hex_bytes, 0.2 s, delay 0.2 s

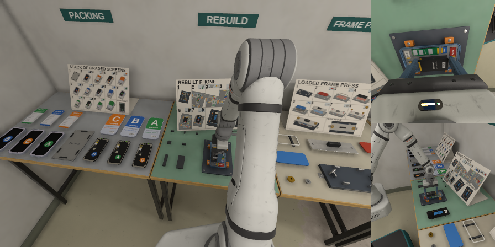R 168 685 514, 1 100 1, -14 1 -99, 79. Base. Camera 739, 0 69 73, 100 0 0

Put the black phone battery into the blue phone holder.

8067F881680C7F08004D8800800800
